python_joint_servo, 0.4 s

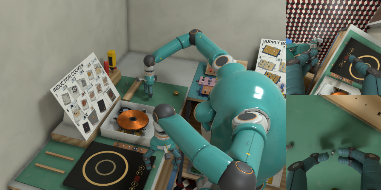R joints 73 91 -78 103 -86 68 -77, 423 -433 25, 0 0 -100, 26 -97 0, 19, tips 0 -19 130, 12 18 131, -12 18 130. L joints 87 94 -58 129 -71 92 68, 341 292 198, -1 0 -100, 98 18 -1, 78, tips 0 48 146, 12 -47 147, -12 -47 147. Torso joints 468. Base. Camera 366 1004 976, 5 -83 -55, -100 -7 1
right.servo_j([1.266, 1.594, -1.360, 1.790, -1.501, 1.178, -1.351])
right.gripper.move(0.019)
right.move_thumb(0.000, -0.019, 0.130)
right.move_index(0.012, 0.018, 0.131)
right.move_middle(-0.012, 0.018, 0.130)
left.servo_j([1.518, 1.639, -1.019, 2.252, -1.247, 1.602, 1.188])
left.gripper.move(0.078)
left.move_thumb(0.000, 0.048, 0.146)
left.move_index(0.012, -0.047, 0.147)
left.move_middle(-0.012, -0.047, 0.147)
torso.move(0.468)
base.move(0.000, 0.000, 0.000)

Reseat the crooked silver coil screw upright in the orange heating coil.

right.servo_j([1.260, 1.569, -1.363, 1.766, -1.509, 1.171, -1.352])
right.move_index(0.012, 0.017, 0.131)
right.move_middle(-0.012, 0.018, 0.131)
left.move_thumb(0.000, 0.049, 0.146)
left.move_middle(-0.012, -0.048, 0.147)
